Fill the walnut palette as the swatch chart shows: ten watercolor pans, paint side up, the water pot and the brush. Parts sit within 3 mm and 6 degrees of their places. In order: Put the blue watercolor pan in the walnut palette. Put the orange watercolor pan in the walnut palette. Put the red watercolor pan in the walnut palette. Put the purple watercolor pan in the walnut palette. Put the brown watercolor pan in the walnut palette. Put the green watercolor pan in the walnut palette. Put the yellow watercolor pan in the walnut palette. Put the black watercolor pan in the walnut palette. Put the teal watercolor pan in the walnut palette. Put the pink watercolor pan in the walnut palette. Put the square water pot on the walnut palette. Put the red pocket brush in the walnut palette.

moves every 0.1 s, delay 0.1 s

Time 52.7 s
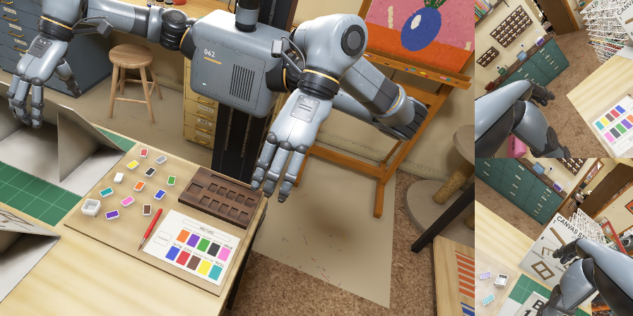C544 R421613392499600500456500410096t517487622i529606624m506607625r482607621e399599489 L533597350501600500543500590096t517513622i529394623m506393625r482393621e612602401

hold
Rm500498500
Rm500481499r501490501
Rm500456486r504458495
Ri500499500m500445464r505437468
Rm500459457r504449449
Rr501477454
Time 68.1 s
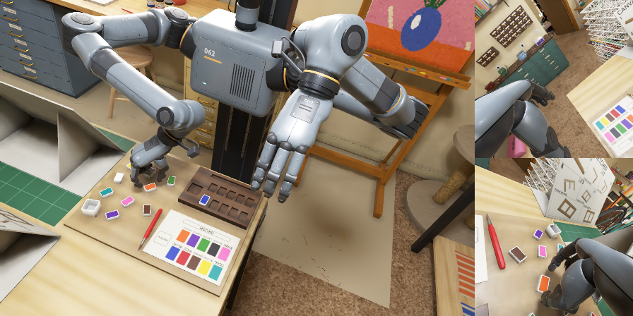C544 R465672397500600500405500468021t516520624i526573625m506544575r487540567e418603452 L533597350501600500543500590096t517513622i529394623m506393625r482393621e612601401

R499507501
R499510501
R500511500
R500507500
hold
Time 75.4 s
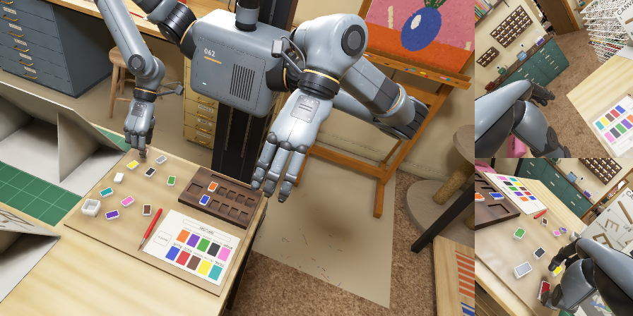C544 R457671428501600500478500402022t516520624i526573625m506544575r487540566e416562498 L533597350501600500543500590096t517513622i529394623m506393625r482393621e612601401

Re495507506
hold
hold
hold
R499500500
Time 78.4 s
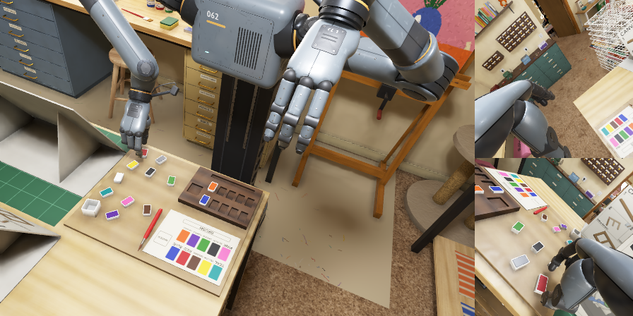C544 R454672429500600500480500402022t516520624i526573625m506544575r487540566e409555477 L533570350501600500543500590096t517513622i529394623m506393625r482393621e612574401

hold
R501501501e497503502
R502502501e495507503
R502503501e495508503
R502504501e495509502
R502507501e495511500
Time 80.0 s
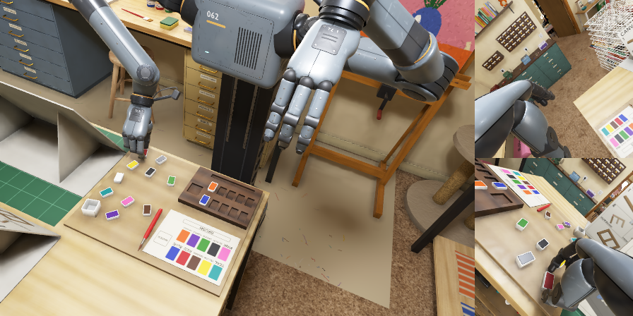C544 R455676429501600500480500402015t517525624i526569625m506544575r487540566e405562478 L533570350501600500543500590096t517513622i529394623m506393625r482393621e612574401

Rt500502499i500498499
Rt501505498i500495498m500500498r500500499
Rt501506498i500494498m500500497r500500497
R500499500m500500497
R501494499t501506499m500500497r500500497
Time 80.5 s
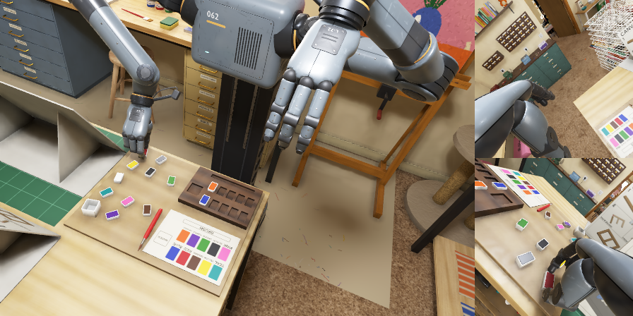C544 R455676429501600500480500402013t516526623i525568624m506544573r487540565e405562478 L533570350501600500543500590096t517513622i529394623m506393625r482393621e612574401

R505489496500501500500m500500497r500500497
R514488488500503500500m500500497
R524489479500505501500m500500497r500500497
R534490470500507500500 L501500499
R540491465500508500500m500500497r500501498
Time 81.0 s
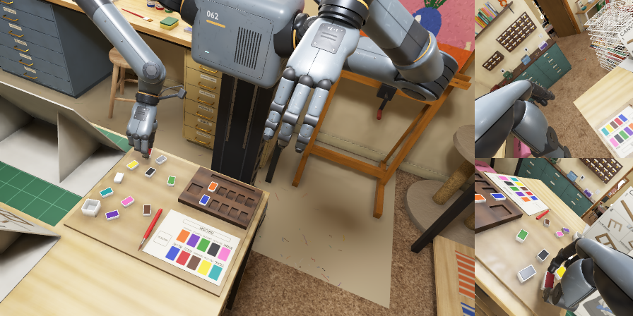C544 R461671425500600500476500403013t516526623i525568624m506544568r487540561e409560472 L533570350501600499543500590096t517513622i529394623m506393625r482393621e612574401

R543492464500509500500
R544493464500509500500e535508455
R544494463500509499500
R544494462500509499500
R543497463500509500500
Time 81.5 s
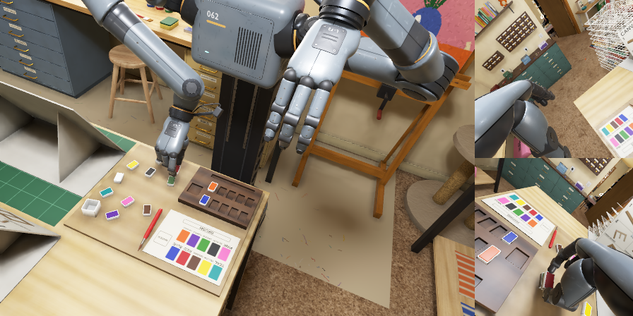C544 R484667406500600500460500408013t516526623i525568624m506544566r487541559e427564448 L533570350501600500543500590096t517513622i529394623m506393625r482393621e612574401

R542499464499508500500
R538501468499507500500
R531503473500507499500
R522506481500505499500
R514508488499502500500
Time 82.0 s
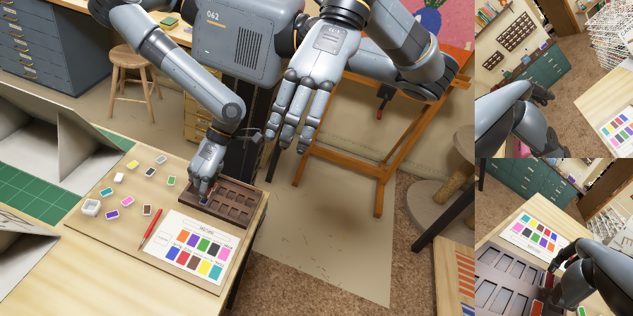C544 R506667388500600501446501416013t516526623i525568624m506544566r487541559e447573435 L533570350501600500543500590096t517513622i529394623m506393625r482393621e612574401

R506506495499501500500
R501502499
hold
hold
hold
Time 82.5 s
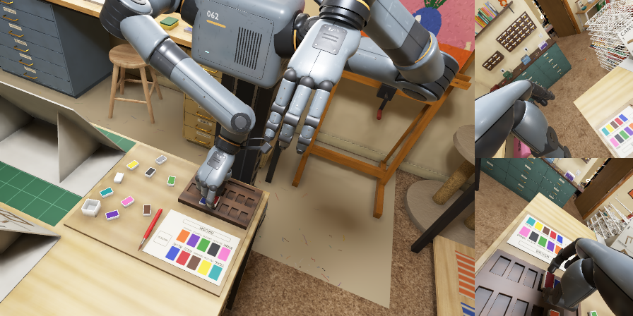C544 R509670385500600500444500417013t516526623i525568624m506544566r487541559e452576433 L533570350501600500543500590096t517513622i529394623m506393625r482393621e612574401

R500503499500501500500
R501505499500502500500
R501505500500502500500
R500504500
R499504500
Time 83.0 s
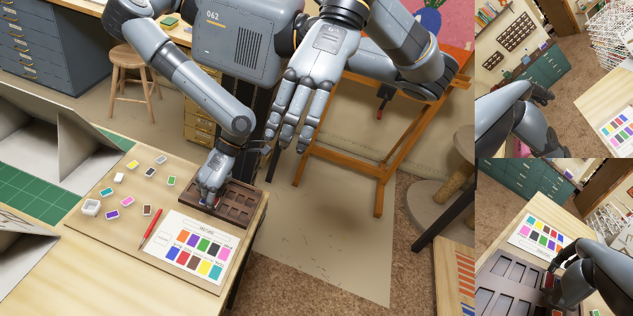C544 R510671385500600500443500418013t516526623i525568624m506544566r487541559e453578433 L533570350501600500543500590096t517513622i529394623m506393625r482393621e612574401

R499504500
R500502500
hold
hold
hold
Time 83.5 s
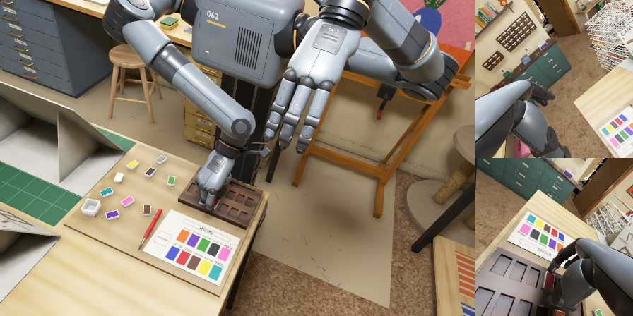C544 R509673384500600500442500418013t516526623i525568624m506544566r487541559e453579433 L533570350501600500543500590096t517513622i529394623m506393625r482393621e612574401

Rt501503500i500497500
Rt500499500i500499500
Ri500501500
Rt500499500i500502500
Rt500498500i500503500
Ri500503500
Rt500498500
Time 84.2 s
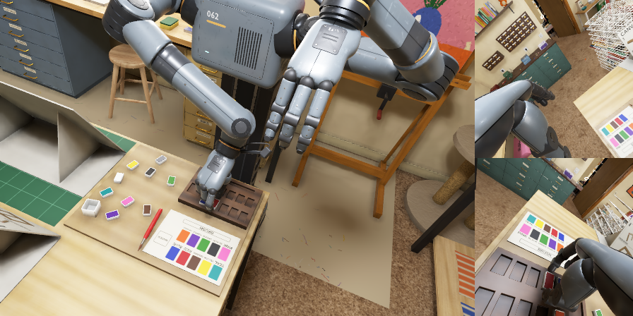C544 R510673384500600500442500418016t516524624i526570625m506544566r487541559e453579433 L533570350501600500543500590096t517513622i529394623m506393625r482393621e612574401

Rt500498500
Rt500497500m500500504r500499504
Rt501498500m500500506r500499505
R498496500500501500500m500500507r500499506
R494490500500502500500i500501500m500500505r500500504
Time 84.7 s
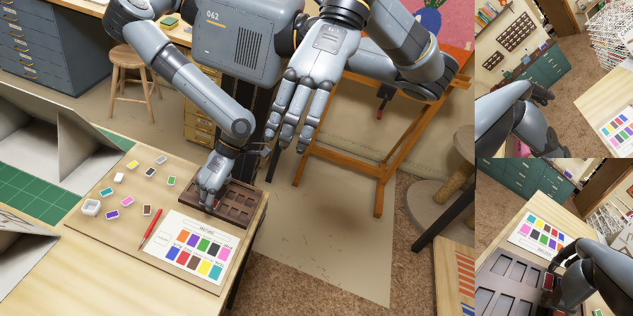C544 R509673384500600500442500418020t517521624i526572625m506544570r487540563e453579433 L533570350501600500543500590096t517513622i529394623m506393625r482393621e612574401

R482488497500505500500t500499500m500500503
R466490494500510500500m500500502
R454494492500515500500r500500501
R447497492500517500500
R444499491500518500500
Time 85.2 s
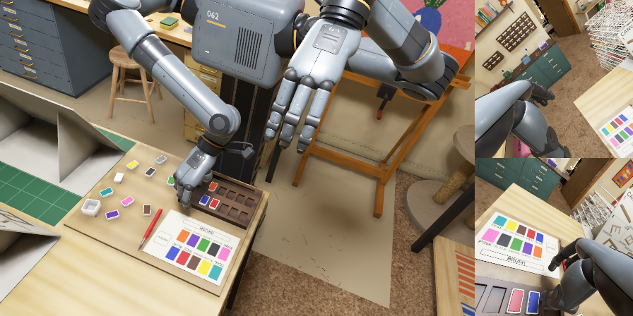C544 R494668381500600500429500430022t517520624i526573625m506544575r487540566e445575435 L533570350501600500543500590096t517513622i529394623m506393625r482393621e612574401

R444500490500518500500
R445501490501518500500
R445502491501518501500
R446504491500517501500
R450506492500516500500
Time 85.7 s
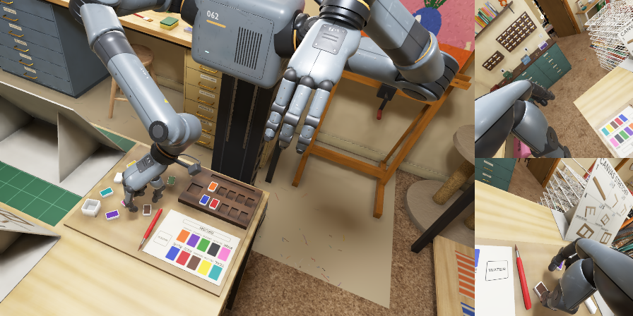C544 R463668375500600501409500457022t517520624i526573625m506544575r487540567e433576441 L533570350501600500543500590096t517513622i529394623m506393625r482393621e612574401

R459507493500513500500
R472508496500509501500
R484506497499505501500
R494503499
hold
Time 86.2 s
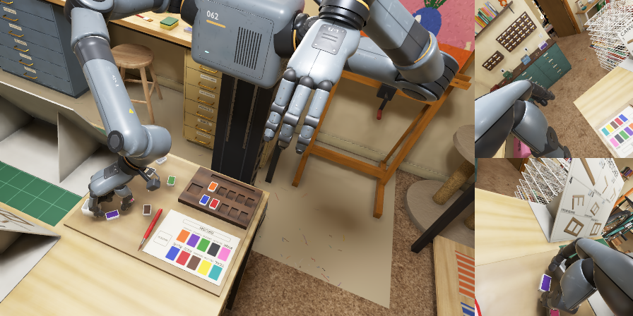C544 R447672372500600500403500474022t517520624i526573625m506544575r487540567e429580443 L533570350501600500543500590096t517513622i529394623m506393625r482393621e612574401

R500500500500500500500
R500500500
hold
R500500500
R499502500
R499504500
R498504501
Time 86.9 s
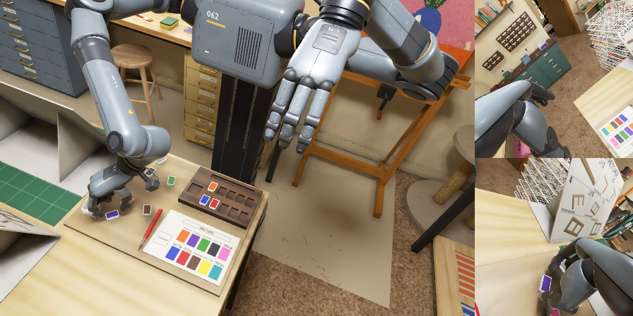C544 R447673372500600500403500474022t517520624i526573625m506544575r487540567e429580443 L533570350501600500543500590096t517513622i529394623m506393625r482393621e612574401

R498506500
R499509500
R500509500
hold
hold
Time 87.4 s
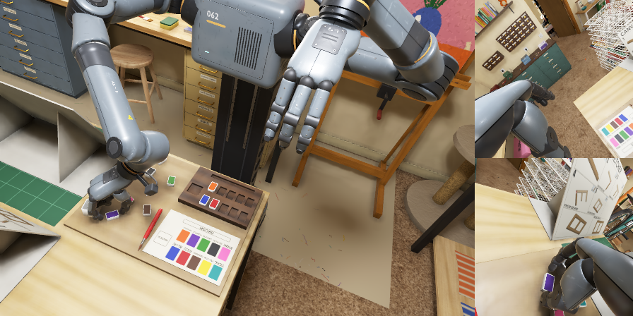C544 R446676372500600500403500474022t517520624i526573625m506544575r487540567e430582442 L533570350501600500543500590096t517513622i529394623m506393625r482393621e612574401

hold
Rt500505500i500496500
hold
Rt500505500i500496500
Rt500504500i500496500
Rt500504500i500496500
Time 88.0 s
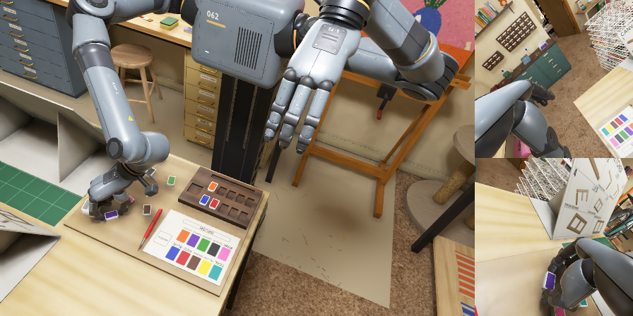C544 R446677372500600500403500474015t517524624i526569625m506544575r487540567e430583442 L533570350501600500543500590096t517513622i529394623m506393625r482393621e612574401

Rt500501500i500499500
Rt501505499i500495499m500500498r500500498
Rm500500497r500500497
R501497501t501507498i500493498m500500497
R503490502500499500500m500500497r500500497
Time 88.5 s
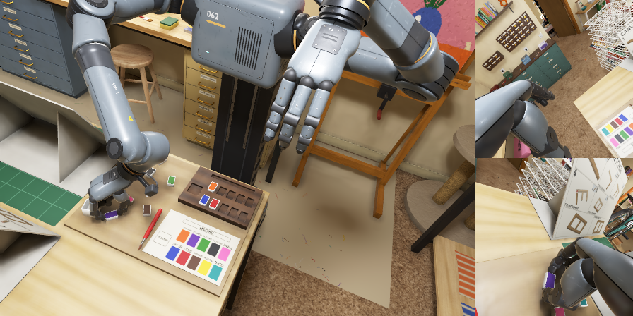C544 R446676372500600500403500474013t517526624i525568625m506544573r487540564e430583442 L533570350501600500543500590096t517513622i529394623m506393625r482393621e612574401

R512486504500497500500m500500497r500500497
R524486508500493500500t501507499m500500497
R537488512500489500500m500500497r500500497
R547490515500486500500
R554493517500484500500m500500497r500501498
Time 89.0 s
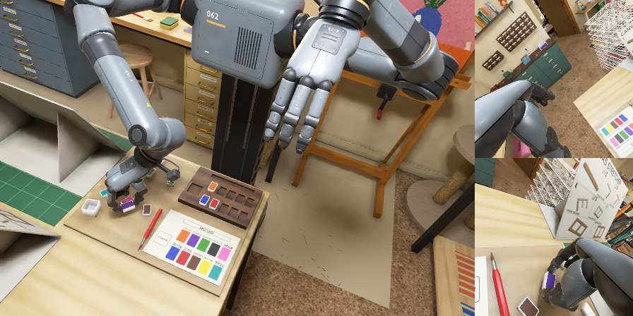C544 R459670377500600500407500462013t516526623i525567625m506544568r487540560e430577442 L533570350501600500543500590096t517513622i529394623m506393625r482393621e612574401

R555495518501483500500
R556496518501483500500
R556497518500484500500
R556498518500484500500
R555500518500483500500
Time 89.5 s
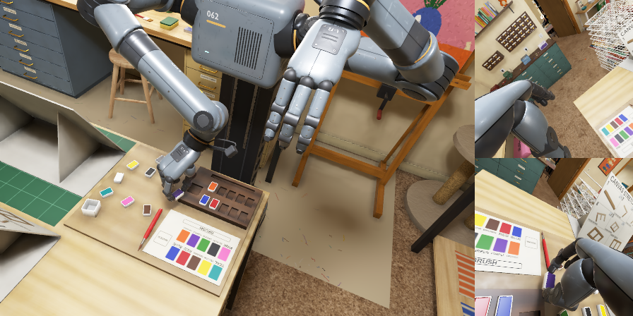C544 R488668387500600500423500436013t516526624i525567625m506544566r487541559e439574438 L533570350501600500543500590096t517513622i529394623m506393625r482393621e612574401

R552501517500484499500
R546503515500486499500
R536504512500489500500
R525506508500492500500
R515505504500496499500
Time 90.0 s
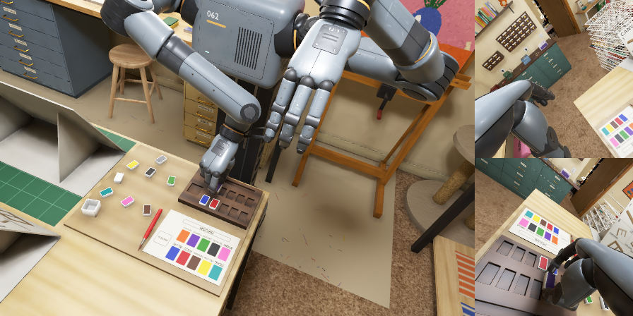C544 R512669395499600500442500418013t516526624i525567625m506544565r487541559e453575433 L533570350501600500543500590096t517513622i529394623m506393625r482393621e612574401

R506503502
hold
hold
hold
hold
R500502500
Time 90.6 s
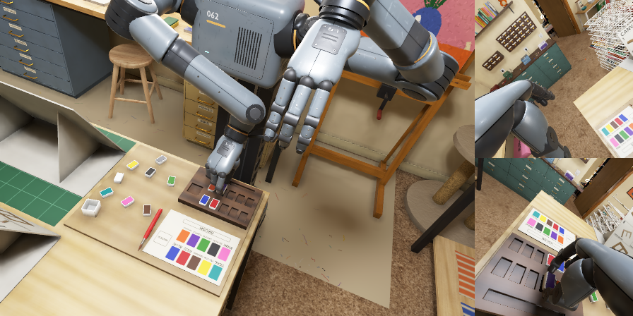C544 R515670396500600500444500417013t516526624i525567625m506544565r487541559e455576432 L533570350501600500543500590096t517513622i529394623m506393625r482393621e612574401

R500504500500501500500
R500505501
R499504500500501500500
R500503500
R500503500
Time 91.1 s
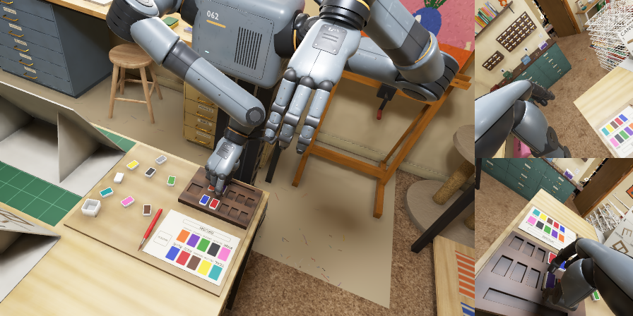C544 R515672396500600500443500418013t516526624i525567625m506544565r487541559e456577432 L533570350501600500543500590096t517513622i529394623m506393625r482393621e612574401

hold
R500501501
hold
hold
Rt501503499i500497499
Rt500499500i500499500
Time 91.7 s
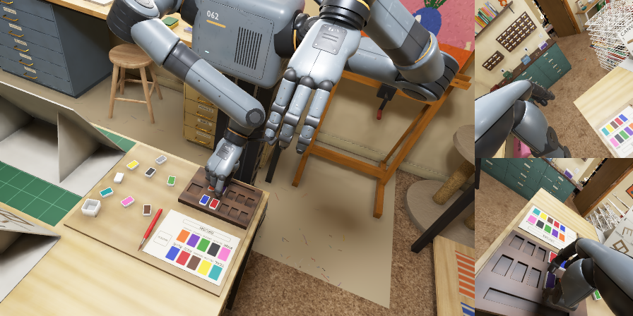C544 R515673396500600500443500418013t516526624i525567624m506544565r487541559e456577432 L533570350501600500543500590096t517513622i529394623m506393625r482393621e612574401

Ri500501500
Rt500498500i500502500
Rt500498500i500503500
Rt500497500i500503500
Rt500496500i500504500
Rt500496500
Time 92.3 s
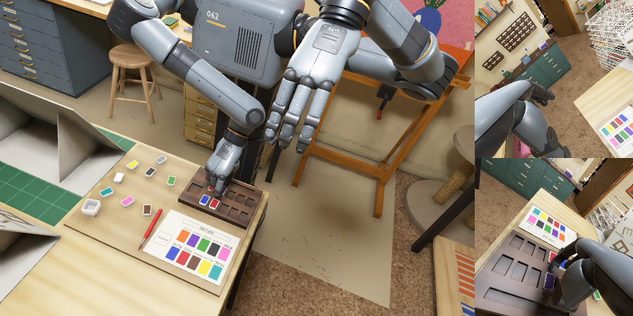C544 R515673396500600500443500418017t516524623i526570624m506544565r487541559e456577432 L533570350501600500543500590096t517513622i529394623m506393625r482393621e612574401

Ri500503500
Rt500498500
R498497499500499500500
R494490497500498500500
R483486494500495500500i500499500m500500503r500499503
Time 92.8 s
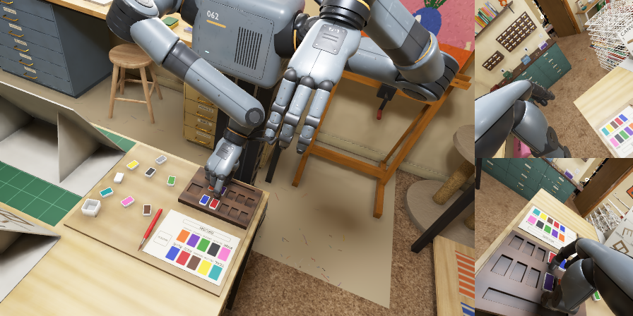C544 R514672396500600500444500417022t516520623i526573624m506544565r487541559e456577432 L533570350501600500543500590096t517513622i529394623m506393625r482393621e612574401

R467487488500490500500t501500500m500500506r500499505
R454491484500486500500m500500506r500499506
R447495482500484500500m500500506
R444498481500483500500r500500503
R444500481500483500500i500500501
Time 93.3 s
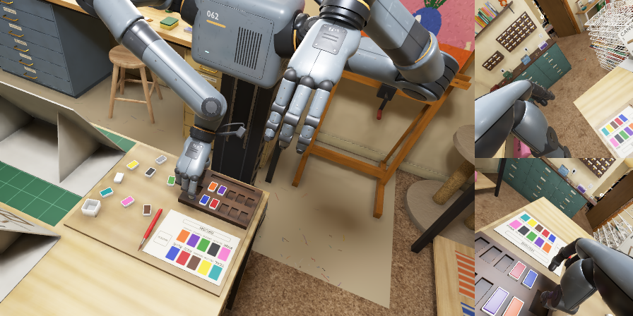C544 R493667388500600500464500407022t517520623i526572624m506544573r487540565e438569439 L533570350501600500543500590096t517513622i529394623m506393625r482393621e612574401

R447503481500484500500m500500501
R451506483499485500500
R460509486499488500500
R473511491500492500500
R486509495500496500500
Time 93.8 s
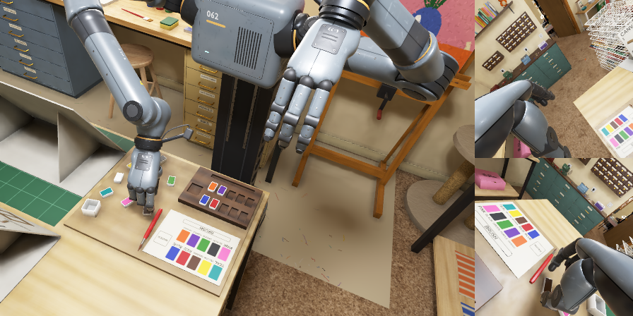C544 R468670378500600500490500401022t517520623i526573625m506544575r487540566e421568452 L533570350501600500543500590096t517513622i529394623m506393625r482393621e612574401

R495505498
hold
hold
hold
hold
R500503500
